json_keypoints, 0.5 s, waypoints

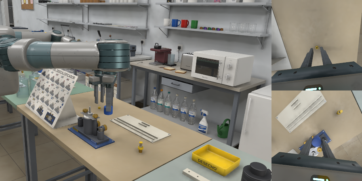R 452 -352 162, 1 0 -100, -71 -70 -1, 41. L 642 9 53, 0 0 -100, 100 0 0, 32. Base. Camera -245 -1275 590, 66 70 -28, 74 -67 5
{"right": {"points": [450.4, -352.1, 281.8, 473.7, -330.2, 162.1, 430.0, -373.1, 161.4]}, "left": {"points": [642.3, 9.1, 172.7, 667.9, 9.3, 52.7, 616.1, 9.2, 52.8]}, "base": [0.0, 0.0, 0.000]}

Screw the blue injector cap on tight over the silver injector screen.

{"right": {"points": [393.6, -374.0, 249.4, 410.6, -353.0, 129.4, 376.8, -395.7, 129.5]}, "left": {"points": [641.7, 9.6, 172.9, 668.0, 9.9, 53.0, 616.2, 10.0, 52.8]}, "base": [0.0, -0.6, 0.000]}
